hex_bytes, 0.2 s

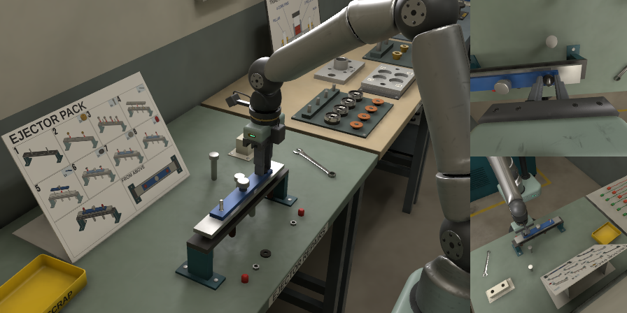R 72 663 1094, 0 100 0, 52 0 85, 23. Camera 795, 1 50 86, 100 -1 0

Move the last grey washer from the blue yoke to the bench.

80180479D800800800FFF
